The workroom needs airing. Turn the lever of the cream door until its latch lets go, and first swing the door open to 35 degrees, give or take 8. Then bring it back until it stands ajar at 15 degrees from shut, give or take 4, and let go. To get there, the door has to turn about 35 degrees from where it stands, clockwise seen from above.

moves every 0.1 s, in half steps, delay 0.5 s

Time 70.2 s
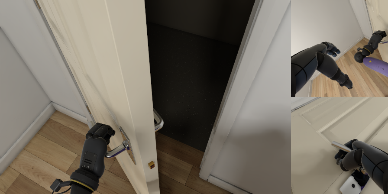C555 R462639316536561571512422561000t516537603i526553606m507553606e519647270 L463584249500600500590500456083t517511604i526408607m507408607e462555168

Rt501507496i500491496m500497499
R506504497t500501499i500496498m500500501
R513504502t499494502i500501501m500503501
R524502508504496502500t499490504i500504502m500504502
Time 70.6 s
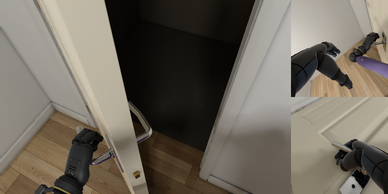C555 R458639313536561570513422561000t517545600i526549605m507549605e515643269 L463584249500600500590500456083t517511604i526408607m507408607e462556168

R539502519507496502500t499491503
R554502529507494502500t499496501i500499500m500501500
R570502541507492502500t502513494i500489495m500494498
R583502552507492502500t504525486i500481489m500489495
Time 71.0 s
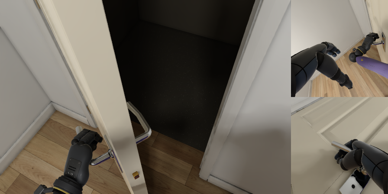C555 R459639314536561570513422561000t517544601i526550605m507550605e516644270 L463584249501600500590500456083t517511604i526408607m507408607e462555168

R590502559507492502500t504526485i500480488m500490495
R587502562507492502500t503516491i500486493m500495498e586540538
R577502560506492503500t501508496i500492496m500498500e576538514
R567500555506494503500t500501499i500497499m500501501e564536498
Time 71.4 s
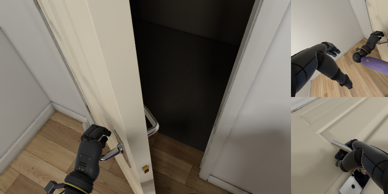C555 R468639319532560574512420559000t516539602i526551606m507551606e526652276 L463584249501600500590500456083t517511604i526408607m507408607e462555168

R556500549507494502500t499494502i500501501m500503502e554526502
R546498542506496500500t499490503i500504502m500505502
R537498534504496502500
R527498527506498503500m500503501
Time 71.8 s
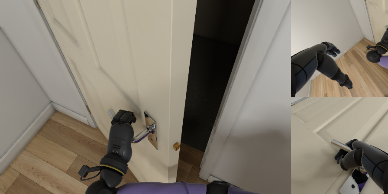C555 R486638332527558577510419557000t517545600i526548605m507549605e543661284 L463584249500600500590500456083t517511604i526408607m507408607e462555168

R519496518506498503500t500493502i500503500m500504500
R511494509506498503500t500484503i500511501m500511501
R506494503t500476502i500517500m500517500
Rt501478501i500515500m500515500
